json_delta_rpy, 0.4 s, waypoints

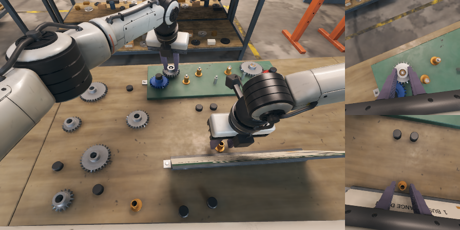R 365 -151 849, 17 1 -99, 6 -100 0, 42. L 692 -4 876, 33 -7 -94, -21 -98 0, 31. Base. Camera 144 -1 1302, 59 -1 -81, -1 -100 0

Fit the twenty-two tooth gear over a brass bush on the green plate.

{"right": {"position": {"x": 0.0, "y": 0.0, "z": -4.0}, "rotation": {"roll": 0.0, "pitch": -0.5, "yaw": -0.5}}, "left": {"position": {"x": 0.0, "y": 0.0, "z": -8.0}, "rotation": {"roll": 0.1, "pitch": 0.0, "yaw": 0.3}, "grip": 0.17}, "base": {"forward": -0.2, "left": 0.0, "turn_left": 0.0}}
